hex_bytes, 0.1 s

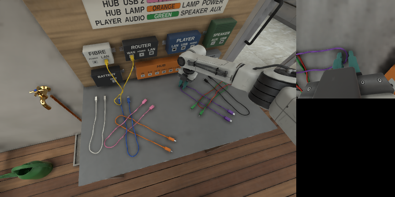R 218 592 481, -5 100 -6, -74 0 67, 19. Base. Head -14 57. Camera 608, 0 84 54, 100 0 0

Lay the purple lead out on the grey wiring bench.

800800800800800800CD0800800800800800
